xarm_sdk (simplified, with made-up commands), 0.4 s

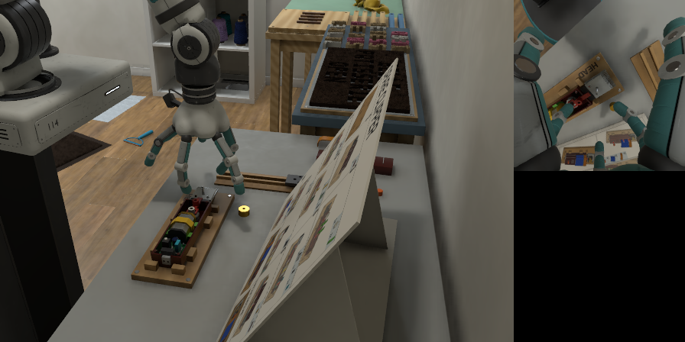R 404 61 883, 0 0 -100, 99 15 0, 148, tips 0 -110 134, 112 -36 129, 19 26 146, -61 84 137, -53 -17 151. Base. Camera 788 -694 1364, -30 82 -50, 94 34 0
arm.set_servo_cartesian([403.6, 60.6, 882.8, -180.0, 0.0, 98.6])
arm.set_gripper_position(798)
arm.move_thumb(0.0, -110.2, 133.8)
arm.move_index(111.9, -36.4, 128.9)
arm.move_middle(19.0, 26.4, 146.4)
arm.move_ring(-61.0, 84.1, 136.6)
arm.move_little(-53.3, -17.2, 151.2)
base.move(0.0, 0.0, 0.0)

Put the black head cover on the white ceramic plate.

arm.set_servo_cartesian([408.3, 64.4, 882.1, -180.0, 0.1, 94.1])
arm.set_gripper_position(850)
arm.move_thumb(0.0, -118.2, 127.8)
arm.move_index(111.8, -36.5, 129.0)
arm.move_middle(18.9, 26.4, 146.4)
arm.move_ring(-68.6, 95.0, 128.9)
arm.move_little(-31.1, -10.3, 147.1)
